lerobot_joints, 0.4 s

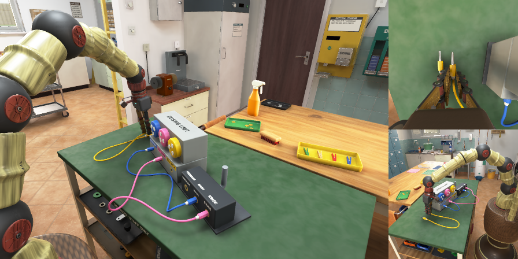R joints -39 22 30 67 -6 54 44, 592 434 60, 14 1 -99, -3 -100 -2, 14. Torso joints 116. Base. Camera 130 -455 531, 58 69 -43, 76 -64 1
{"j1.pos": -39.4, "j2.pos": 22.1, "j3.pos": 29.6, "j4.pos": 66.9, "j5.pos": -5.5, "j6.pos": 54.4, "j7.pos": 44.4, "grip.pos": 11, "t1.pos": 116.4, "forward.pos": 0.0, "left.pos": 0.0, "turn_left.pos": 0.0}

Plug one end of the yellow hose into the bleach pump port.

{"j1.pos": -40.6, "j2.pos": 3.4, "j3.pos": 32.0, "j4.pos": 80.6, "j5.pos": -5.6, "j6.pos": 46.0, "j7.pos": 49.0, "grip.pos": 0, "t1.pos": 121.7, "forward.pos": 0.0, "left.pos": 0.0, "turn_left.pos": 0.0}
